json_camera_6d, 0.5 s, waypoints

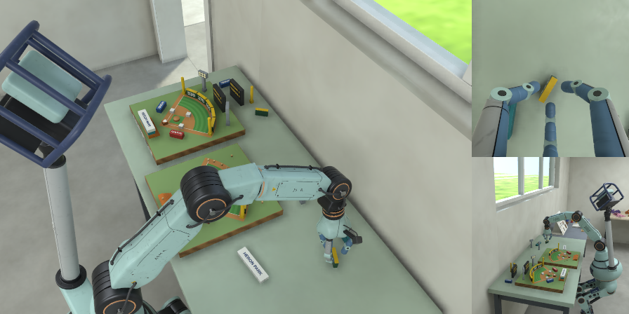R 288 277 1240, 14 82 55, -99 14 5, 40, tips 0 -28 147, 24 14 146, -24 14 147. Base. Camera 1154, -1 -68 -74
{"arm": {"position": [0.288, 0.277, 1.240], "rotation": [0.038, 0.553, -0.832, -0.989, 0.139, 0.047], "gripper": 0.040, "thumb": [0.000, -0.028, 0.147], "index": [0.024, 0.014, 0.146], "middle": [-0.024, 0.014, 0.147]}, "base": [0.000, 0.000, 0.000]}

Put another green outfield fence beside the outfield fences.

{"arm": {"position": [0.288, 0.295, 1.260], "rotation": [0.038, 0.553, -0.832, -0.989, 0.139, 0.047], "gripper": 0.030, "thumb": [0.000, -0.023, 0.146], "index": [0.020, 0.012, 0.146], "middle": [-0.019, 0.011, 0.146]}, "base": [0.000, 0.000, 0.000]}
